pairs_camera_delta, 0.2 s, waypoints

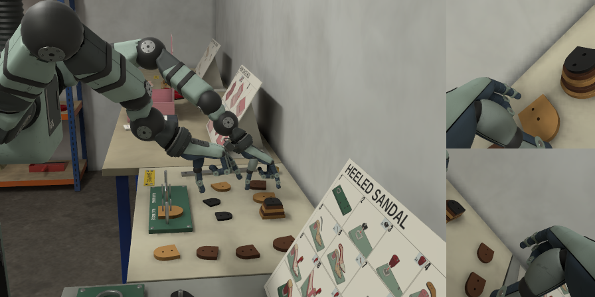R -6 71 1048, 32 89 32, 94 -34 2, 49, tips 12 -3 104, 13 82 105, 5 36 62, -8 34 55. L 111 103 1354, 3 99 12, -100 4 -4, 51, tips 13 4 105, 13 -83 105, 5 -37 62, -8 -34 56. Base. Camera 553, 1 -95 -31

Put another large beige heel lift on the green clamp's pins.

R: position x=+0 y=+0 z=+0 grip=+1 thumb thumb_x=+0 thumb_y=+0 thumb_z=+0 index index_x=+0 index_y=-1 index_z=+0 middle middle_x=+0 middle_y=+0 middle_z=+0 ring ring_x=+0 ring_y=+0 ring_z=-1 | L: position x=+2 y=+15 z=+2 rotation rx=-0.4 ry=+0.9 rz=+0.6 grip=+1 thumb thumb_x=+0 thumb_y=+0 thumb_z=+0 index index_x=+0 index_y=+0 index_z=+0 middle middle_x=+0 middle_y=+0 middle_z=+0 ring ring_x=+0 ring_y=+0 ring_z=+0 | base forward=+0 left=+0 turn_left=+0.0
